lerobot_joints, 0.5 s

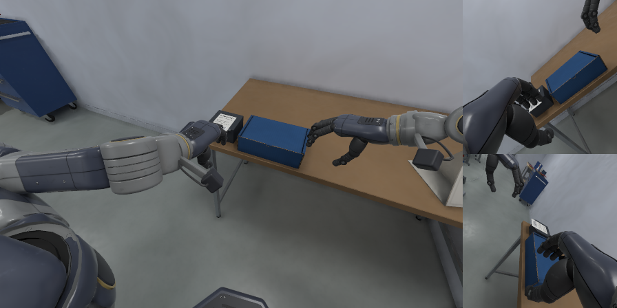R joints 58 79 -62 100 106 -68 -24, 484 -136 985, 14 27 -95, 43 85 31, 64, tips 15 7 124, 21 86 126, 4 86 125, -13 87 122, -27 89 109. L joints 61 93 -69 140 51 -77 66, 421 135 982, 41 -5 -91, -88 24 -41, 53, tips 15 -13 124, 21 -81 125, 4 -81 126, -13 -82 122, -28 -83 109. Torso joints 445. Base. Head 13 45. Camera 111 19 1308, 68 16 -71, 23 -97 0
{"right_j1.pos": 58.3, "right_j2.pos": 79.5, "right_j3.pos": -62.4, "right_j4.pos": 99.6, "right_j5.pos": 105.7, "right_j6.pos": -68.1, "right_j7.pos": -24.5, "right_grip.pos": 66, "right_thumb_x.pos": 14.7, "right_thumb_y.pos": 7.5, "right_thumb_z.pos": 124.3, "right_index_x.pos": 20.9, "right_index_y.pos": 86.1, "right_index_z.pos": 125.9, "right_middle_x.pos": 3.9, "right_middle_y.pos": 86.2, "right_middle_z.pos": 124.8, "right_ring_x.pos": -12.6, "right_ring_y.pos": 87.1, "right_ring_z.pos": 121.6, "right_little_x.pos": -27.5, "right_little_y.pos": 89.0, "right_little_z.pos": 109.2, "left_j1.pos": 61.2, "left_j2.pos": 93.0, "left_j3.pos": -69.4, "left_j4.pos": 139.6, "left_j5.pos": 50.7, "left_j6.pos": -77.2, "left_j7.pos": 66.3, "left_grip.pos": 56, "left_thumb_x.pos": 14.7, "left_thumb_y.pos": -12.9, "left_thumb_z.pos": 124.1, "left_index_x.pos": 20.6, "left_index_y.pos": -81.2, "left_index_z.pos": 125.4, "left_middle_x.pos": 4.3, "left_middle_y.pos": -81.4, "left_middle_z.pos": 125.6, "left_ring_x.pos": -12.6, "left_ring_y.pos": -81.9, "left_ring_z.pos": 121.8, "left_little_x.pos": -27.6, "left_little_y.pos": -82.8, "left_little_z.pos": 109.3, "t1.pos": 445.2, "forward.pos": 0.0, "left.pos": 0.0, "turn_left.pos": 0.0, "pan.pos": 13.4, "tilt.pos": 45.4}

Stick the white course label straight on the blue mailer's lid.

{"right_j1.pos": 58.3, "right_j2.pos": 79.3, "right_j3.pos": -62.3, "right_j4.pos": 99.6, "right_j5.pos": 105.5, "right_j6.pos": -68.2, "right_j7.pos": -24.5, "right_grip.pos": 66, "right_thumb_x.pos": 14.6, "right_thumb_y.pos": 7.6, "right_thumb_z.pos": 124.3, "right_index_x.pos": 20.9, "right_index_y.pos": 86.0, "right_index_z.pos": 125.9, "right_middle_x.pos": 3.9, "right_middle_y.pos": 86.4, "right_middle_z.pos": 124.8, "right_ring_x.pos": -12.6, "right_ring_y.pos": 86.6, "right_ring_z.pos": 121.5, "right_little_x.pos": -27.4, "right_little_y.pos": 89.0, "right_little_z.pos": 109.2, "left_j1.pos": 59.1, "left_j2.pos": 83.3, "left_j3.pos": -88.7, "left_j4.pos": 128.4, "left_j5.pos": 9.8, "left_j6.pos": -68.9, "left_j7.pos": 70.7, "left_grip.pos": 34, "left_thumb_x.pos": 14.8, "left_thumb_y.pos": -22.5, "left_thumb_z.pos": 124.2, "left_index_x.pos": 20.6, "left_index_y.pos": -70.5, "left_index_z.pos": 125.5, "left_middle_x.pos": 4.4, "left_middle_y.pos": -70.2, "left_middle_z.pos": 125.6, "left_ring_x.pos": -12.6, "left_ring_y.pos": -70.5, "left_ring_z.pos": 121.8, "left_little_x.pos": -27.7, "left_little_y.pos": -72.5, "left_little_z.pos": 109.0, "t1.pos": 445.7, "forward.pos": 0.2, "left.pos": 0.0, "turn_left.pos": 0.0, "pan.pos": 13.3, "tilt.pos": 45.4}
